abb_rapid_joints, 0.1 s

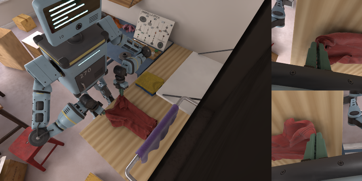R joints 59 49 -76 141 -133 83 -5, 279 -128 876, 14 24 -96, -99 2 -14, 1. L joints 57 38 -77 139 -139 90 4, 270 79 875, 15 -25 -96, 99 8 14, 4. Torso joints 481. Base. Camera 813 -345 1854, -39 43 -81, 77 63 -4
T_ROB_R: MoveAbsJ [59.1,48.8,-76.2,140.8,-133.4,83.2,-4.6], vmax, fine, tool0;
T_ROB_R: g_MoveTo 1.2;
T_ROB_L: MoveAbsJ [57.0,37.8,-76.8,139.0,-138.7,90.3,3.5], vmax, fine, tool0;
T_ROB_L: g_MoveTo 3.8;
Set_torso [481.3];
Set_base [0.0,0.0,0.0];

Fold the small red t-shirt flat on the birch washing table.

T_ROB_R: MoveAbsJ [54.7,49.2,-79.3,139.9,-141.5,80.5,-4.6], vmax, fine, tool0;
T_ROB_R: g_MoveTo 0.0;
T_ROB_L: MoveAbsJ [53.3,38.3,-80.6,137.8,-146.5,87.7,3.4], vmax, fine, tool0;
T_ROB_L: g_MoveTo 1.7;
